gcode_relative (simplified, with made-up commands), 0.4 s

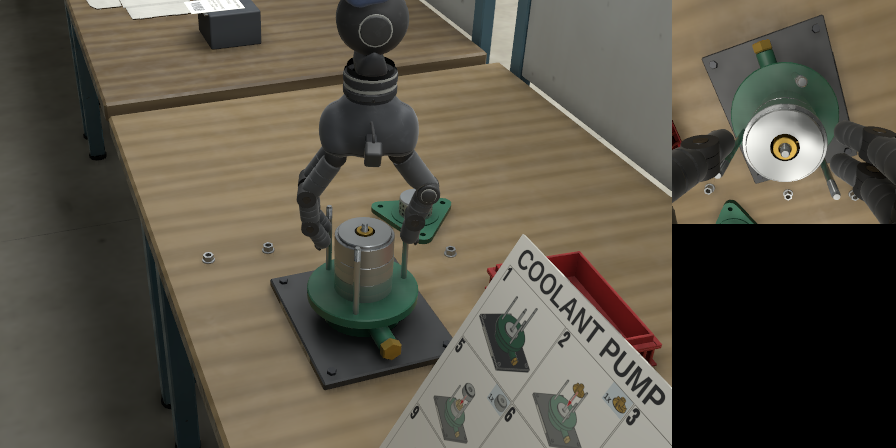R 189 -802 142, 1 0 -100, 6 100 0, 83, tips 0 -54 177, 15 52 178, -15 52 178. Base. Camera -749 -729 752, 84 -3 -54, -3 -100 1

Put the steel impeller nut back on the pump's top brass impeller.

G91 G1 X-0.3 Y0.6 Z32.4 A0.0 B0.0 C0.0 S83.9
